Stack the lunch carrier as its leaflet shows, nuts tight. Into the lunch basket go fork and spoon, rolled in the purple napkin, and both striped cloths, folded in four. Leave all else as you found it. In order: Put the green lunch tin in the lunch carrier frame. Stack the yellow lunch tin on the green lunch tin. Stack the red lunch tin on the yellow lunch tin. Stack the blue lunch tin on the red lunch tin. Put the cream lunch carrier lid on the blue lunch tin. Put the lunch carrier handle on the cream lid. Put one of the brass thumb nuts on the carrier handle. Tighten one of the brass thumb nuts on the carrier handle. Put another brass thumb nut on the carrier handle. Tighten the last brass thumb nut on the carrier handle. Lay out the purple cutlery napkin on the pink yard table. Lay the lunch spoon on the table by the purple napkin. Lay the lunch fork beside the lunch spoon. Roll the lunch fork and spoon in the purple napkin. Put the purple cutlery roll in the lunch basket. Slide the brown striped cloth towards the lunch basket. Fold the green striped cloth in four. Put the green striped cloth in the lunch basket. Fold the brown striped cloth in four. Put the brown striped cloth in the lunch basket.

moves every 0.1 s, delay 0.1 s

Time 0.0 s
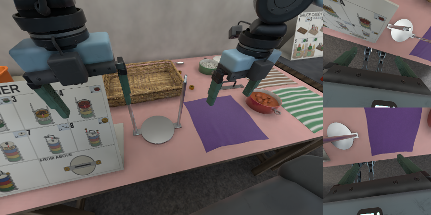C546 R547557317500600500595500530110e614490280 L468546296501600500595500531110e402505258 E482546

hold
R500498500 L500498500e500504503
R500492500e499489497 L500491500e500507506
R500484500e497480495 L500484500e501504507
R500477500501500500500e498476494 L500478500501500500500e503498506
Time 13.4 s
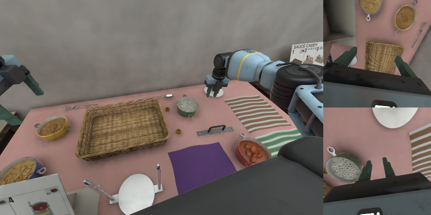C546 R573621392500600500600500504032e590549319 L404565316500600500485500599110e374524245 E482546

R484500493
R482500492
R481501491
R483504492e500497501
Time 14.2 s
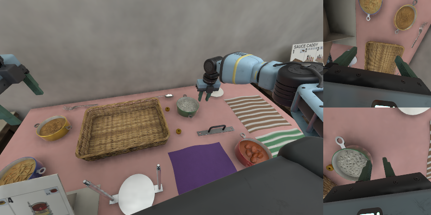C546 R561625387500600500600500504032e590548319 L404564315500600500485500599110e374524245 E482546

R500516500
R500513500
R500516500
R500516500
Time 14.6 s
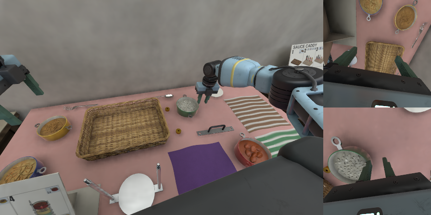C546 R561628388499600501600501504032e589551320 L404565316500600500485500599110e374524246 E482546

hold
hold
hold
R500512500
R500508500
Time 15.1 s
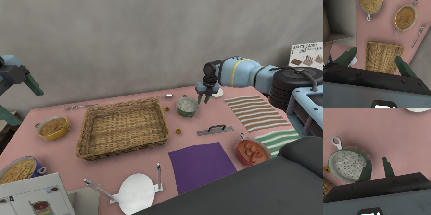C546 R561629388498600500600502504032e589551320 L404565316500600500485500599110e374524246 E482546

R500501500
R500494500
R497489499
R495487498
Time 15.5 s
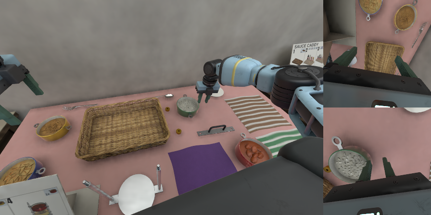C546 R561627386500600500600500504032e590550318 L404564315500600500485500599110e374524245 E482546

R490492496
R487498494
R488501495e497496501
R493500497
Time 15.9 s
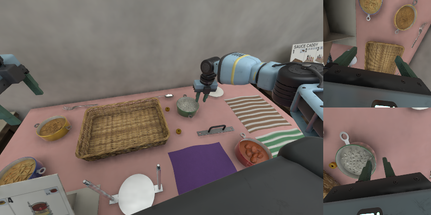C546 R556624385500600500600500504032e590548319 L404564315500600500485500599110e374524245 E482546

R496499499
hold
R500501500
hold
hold
